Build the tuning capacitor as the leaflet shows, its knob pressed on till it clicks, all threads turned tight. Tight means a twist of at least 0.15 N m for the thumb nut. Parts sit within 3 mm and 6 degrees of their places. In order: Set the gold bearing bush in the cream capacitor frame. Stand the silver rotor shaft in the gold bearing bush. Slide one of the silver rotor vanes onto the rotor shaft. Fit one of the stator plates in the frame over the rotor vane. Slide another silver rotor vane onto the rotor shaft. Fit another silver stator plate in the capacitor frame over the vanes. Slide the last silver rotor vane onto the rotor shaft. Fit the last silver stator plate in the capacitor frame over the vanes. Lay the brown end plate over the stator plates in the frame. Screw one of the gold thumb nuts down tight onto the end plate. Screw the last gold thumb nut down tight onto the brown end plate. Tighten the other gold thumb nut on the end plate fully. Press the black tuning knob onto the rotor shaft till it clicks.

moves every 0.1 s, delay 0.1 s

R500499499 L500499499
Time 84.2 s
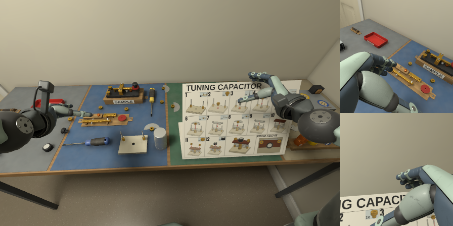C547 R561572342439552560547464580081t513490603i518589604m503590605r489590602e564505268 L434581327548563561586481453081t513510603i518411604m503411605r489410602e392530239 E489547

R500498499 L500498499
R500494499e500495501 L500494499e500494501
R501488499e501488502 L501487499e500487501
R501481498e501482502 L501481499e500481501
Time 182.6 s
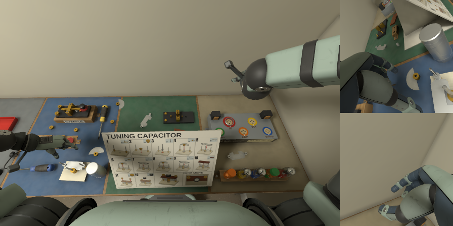C558 R568604355481583553581483557018t513519605i513560606m505537562r492534555e580517282 L399656302512598485414504450040t513499606i513428605m505463563r491466555e387550271 E500558

L530520520488489495500t500494499i500511500
L524527516489489495500t500493500i500505500
L515529509492491496500t500490500i500504500
L506525503495495498500t500490500
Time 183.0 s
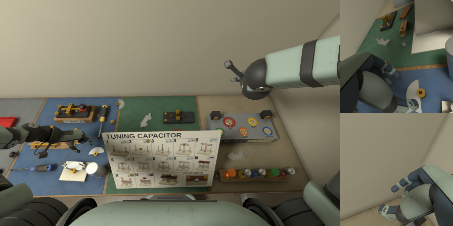C558 R568604354481583553581483557018t513519605i513560606m505537562r492534555e581517281 L409666309522593473422500437028t513490605i513437605m505463563r491466555e388561277 E500558

L502515500498498499500t500499500i500504500
Lt500496500i500508499m500500498r500500498
Lt500499500i499500500m500500499r500500501
Li500499500m500500501r500500501
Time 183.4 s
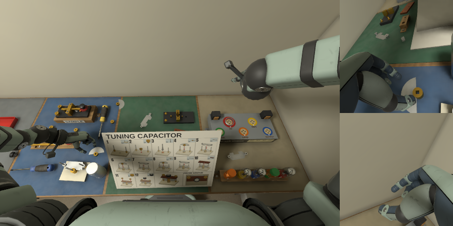C558 R568604354481583553581482557018t513519605i513560606m505537562r492534555e581517281 L409670309524593471423500436020t513485605i513443605m505464561r491466554e388565277 E500558

L501500498t500498500i500496501m500500501
L502508496i500498500
L504517494
L505522493
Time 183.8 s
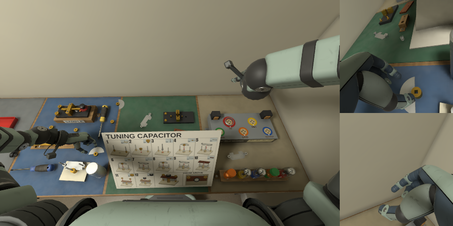C558 R568604354481583553581483557018t513519605i513560606m505537562r492534555e581517282 L410674308524593471423500436020t513484605i513439605m505464562r491466556e388568278 E500558

L505522493
L504519495
L503515497
L502508498501501500500
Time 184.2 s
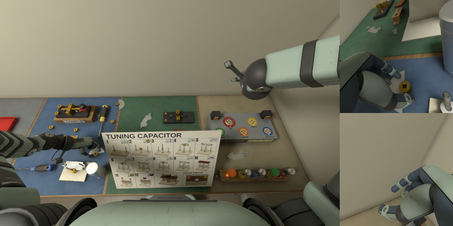C558 R568604354481583553581483557018t513519605i513560606m505537562r492534555e581517281 L411682306524593471423500436020t513483605i513439605m505464562r491466556e389576279 E500558

L501502499
L500502498
Li499498501
Lt500497500i500500501
Lt500494500i500503501
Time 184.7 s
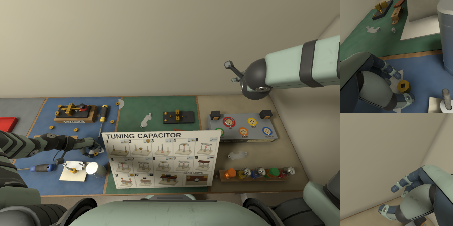C558 R567604355481583553581483557018t513519605i513560606m505537562r492534555e580517282 L411682307524593472423501436018t513483605i513440605m505464562r491466556e389577279 E500558

Li500504500
Lt500494500i500505500
Lt500499500i500506500
hold
Li500507499
Li500508499
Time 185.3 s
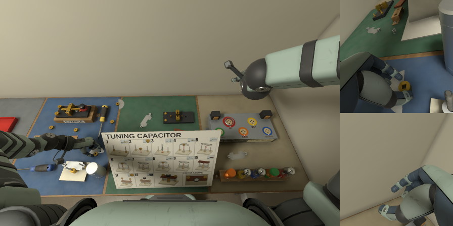C558 R567604355481583553581483557018t513519605i513560606m505537562r492534555e580517282 L411682307524593473423502436014t513480605i513443606m505464562r491466556e389577279 E500558

Li500508499
hold
Li500507500
Li500506500
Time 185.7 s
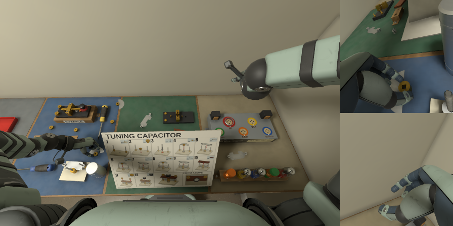C558 R567604355481583553581483557018t513519605i513560606m505537562r492534555e580517282 L411682307524593473423501436011t513480605i513448606m505464562r491466556e389577279 E500558

Li501507499
Lt500494499i501506498
Lt500489497i501510496m500500498r500500498
Lt501485496i502512495m500500497
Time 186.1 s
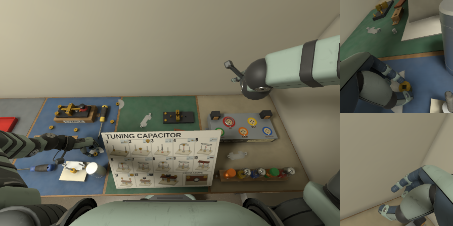C558 R567604355481583553581483557018t513519605i513560606m505537562r492534555e580517282 L411682307524593472423501436010t513480605i514452606m505464562r491466556e389576279 E500558

Lt501485496r500500497
Lm500500497
Lr500500498
Lm500500497r500500498
hold
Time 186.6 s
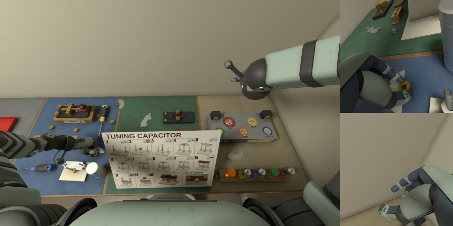C558 R567604355481583553581483557018t513519605i513560606m505537562r492534555e580517282 L411682307524593472423501436008t513479605i515452606m505463557r491466551e389576279 E500558

L500501497m500500497r500500498
L500496497
L500488497t502486497m500500498r500500498
L501479498t502488497i500511496m500499498r500499498
L501476499t502492499i500507498
